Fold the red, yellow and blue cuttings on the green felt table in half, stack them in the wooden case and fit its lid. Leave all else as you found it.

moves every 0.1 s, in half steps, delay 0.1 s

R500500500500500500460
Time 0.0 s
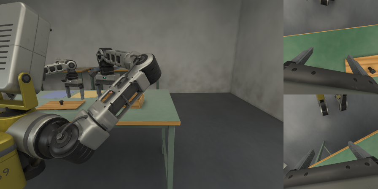C516 R458558431500600500409500541110e502514374 L388573494500600500409500542110e331530452

R500498498502510500460
R499494496505524503460
R497492493509532504473
R498492491510536502500
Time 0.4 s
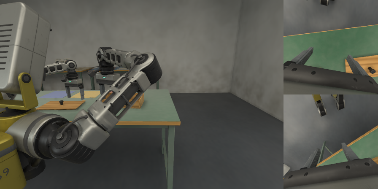C516 R458557430499600503414498551056e502513373 L388573494500600500409500542110e331530452

R499492494510536502500
R499492494509536504500
R500492492509536504500e504488472
R500490492509536504500e501486471
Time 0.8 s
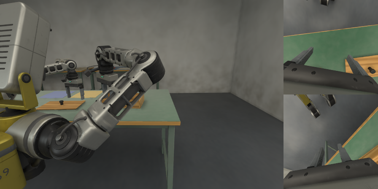C516 R458555429498599510431491572045e504512368 L388573494500600500409500542110e331530452

R499490494509534504500e502488476
R501492494509534504500e501490478
R501492494510536502500
R500492492510536502500
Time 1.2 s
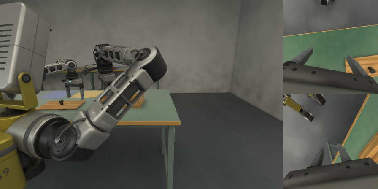C516 R458553427499598518453484587045e504509363 L388573494500600500409500542110e331529452

R500490492509536504500
R502490492509536504500
R501492494510534502500
R499492494510534502500
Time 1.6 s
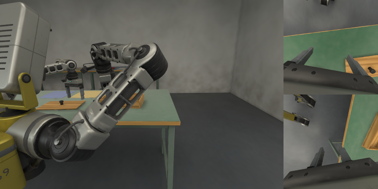C516 R458551426503597525478476595045e504507358 L388573494500600500409500542110e331530452

R502492492509536504500e491484477
R502492492509536504500
R500490492510536502500
R502490492510534502500
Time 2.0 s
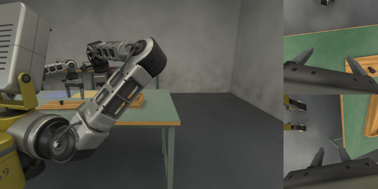C516 R458549424508595531508468595045e501503353 L388573494500600500409500542110e331530452

R502492492509534504500
R502492492509536504500e499498494
R500492492510532502500e500498498
R501494494508526502500
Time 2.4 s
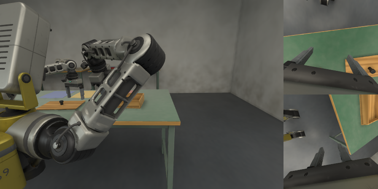C516 R459548422514593534529463588045e501502351 L388573494500600500409500542110e331530452

R501496496503516503500e502502500
R500498498
R500500500500502500500
hold
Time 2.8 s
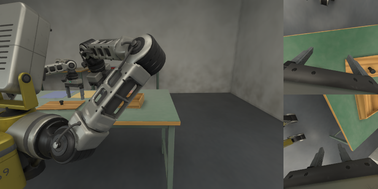C516 R459547421516592535539461584045e501502351 L388573494500600500409500542110e331530452

R500500500
hold
hold
L500498502504502501500
L499496504507504504500
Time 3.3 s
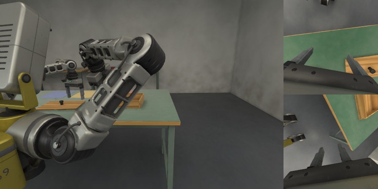C516 R459547421516592535539461584045e501502351 L388573494500600501409499542110e330529452

L500494508513508505500
L502490511517510506500
L501484515523514507500
L500480516528518511500
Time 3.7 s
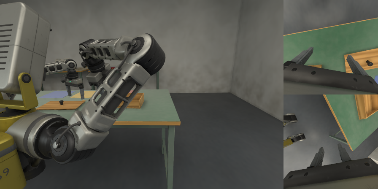C516 R459547421516592535539461584045e501502351 L388571496496599511412492547110e330528451

L502476519534520514500
L505468522538524515500e499472485
L509458521541528516500
L514448520547532517500
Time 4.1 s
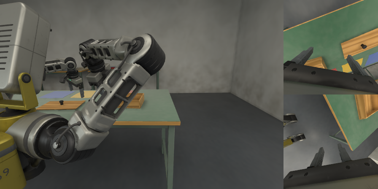C516 R459547421516592535539461584045e501502351 L389565500490592537423469556110e330524449

L520440519551534520500e496472483
L526432512554538523500e495466478
L535424508556542524500e493470478
L551424518558548516500e490484483
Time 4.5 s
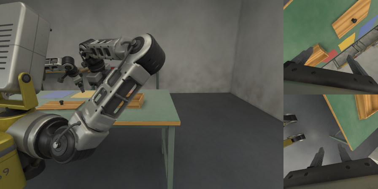C516 R459547421516592535539461584045e501502351 L394551503492569572446437555110e329518445

L568422526557554511500e488496491
L577420522557558511500e486502497
L583414505558562516500e484502496
L587412481563564521500
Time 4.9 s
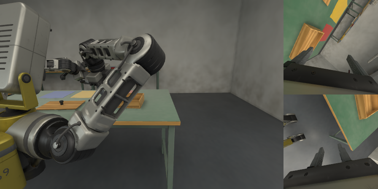C516 R459547421516592535538461584045e501502351 L409534507521534592474412539110e327516443

L588414459568564526500
L589424435571564529500
L586438413572564533500e483504494
L577456399573562538500e483504494
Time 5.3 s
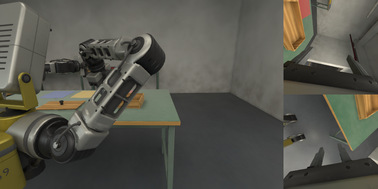C516 R459547421516592535539461584045e501502351 L428517497560498580503400495110e324517442

L559476415567556536500
L553492424560554533500
L558498401554560531500
L557506370552564533500
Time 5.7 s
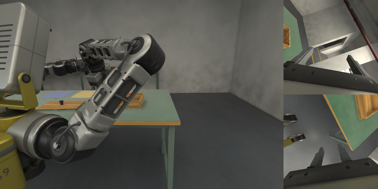C516 R459547422516592535539461584045e501502351 L441513478589488543515418445110e321519442

L545522361553562537500
L529540369552558539500
L513554382552554541500e512490501
L497568401552550543500e512496503
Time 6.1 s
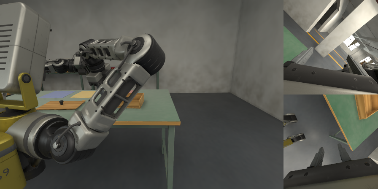C516 R459547421516592535539461584045e501502351 L450519449600507498502449414110e323517442

L481578424553544547500e512496503
L471580442553540547500e512494501
L462578462551534547500e512492501
L455574481547530546500e512494501
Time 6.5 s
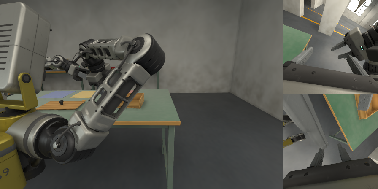C516 R459547421516592535539461584045e501502351 L446535433587545478484483403110e326516442

L449566498545524544500e511492498
L445554506543518543500e508486492
L440538509543512545500e508476485
L439526514539506542500e507474481
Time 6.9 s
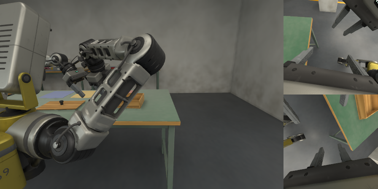C516 R459547421516592535539461584045e501502351 L434548433564576487470509405110e327514442

L442514519536502539500e505476481
L443508524535500535500e504478482
L447500524533498533500e504478482
L451494523530496530500e504480484
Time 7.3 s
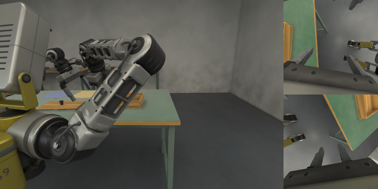C516 R459547421516592535539461584045e501502351 L422551438540591509464525410110e328509438

L458490523525494524500e503484486
L462490522522494520500e501488488
L467490519519494517500e501490488
L474490514515496514500e502492490
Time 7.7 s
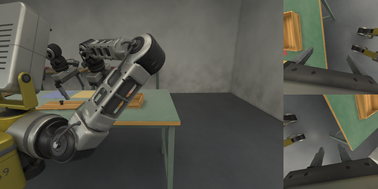C516 R459547421516592535539461584045e501502351 L413549442524593527462535414110e328506435

L481490510512496511500e503492495
L486492505508498508500
L493496503
hold
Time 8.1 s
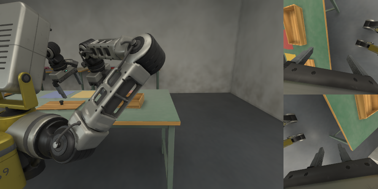C516 R459547421516592535539461584045e501502351 L409547444516592535461539416110e329504433

hold
B500500499
B502500495
B506500487
B511500478
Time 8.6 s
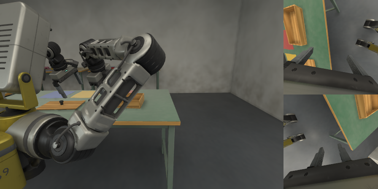C516 R460547421517592535539461583045e501502351 L410547444517592535460539417110e329504434

L501502502 B514500470
R502500500 B518499462
L502500500 B521499454
B524499447
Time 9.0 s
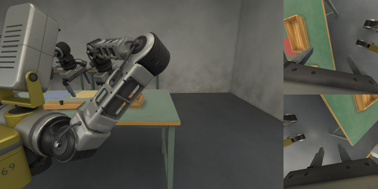C516 R469547420520592533547461579045e503502347 L422547449520592533453539421110e339504444

B527499441
R500500498 B530498436
B532498431
B534497426
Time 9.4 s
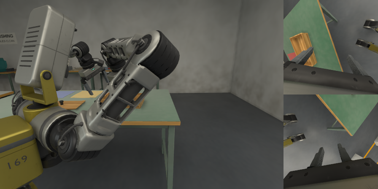C516 R487547416526592529561461569045e506502338 L445547453526592529439539431110e362504463

L500500498 B535497422
B537497420
B538498418
B538497416
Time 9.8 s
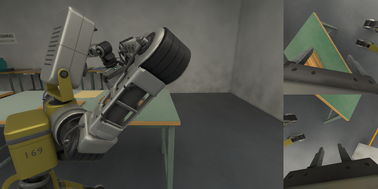C516 R508547407532592522575461553045e508502326 L476547452532592522424539447110e396504481

B538497416
B538497417
B537497419
B536497421
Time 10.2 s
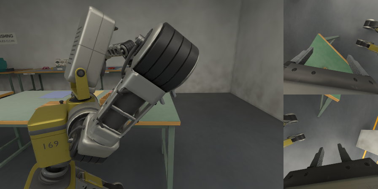C516 R526547391536592514586461533045e507502313 L507547443536592513414538467110e437504491

B535498424
B533498428
B531498433
B528498438
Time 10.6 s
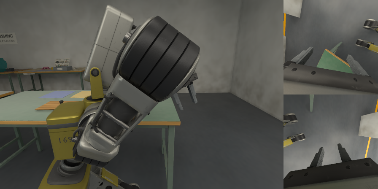C516 R541547372539592504592461510045e502502299 L535547426538592504408538490110e484504489

B525499444
B522499451
L500500502 B519499458
B516499466
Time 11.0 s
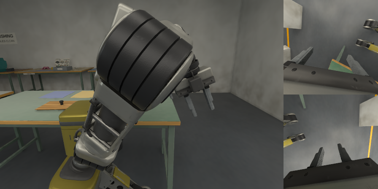C516 R547547360539592499592461498045e499502294 L548547415538592499408538502110e504504485

R500500502 B512500474
B509500482
B505500490
L500500502 B505500497
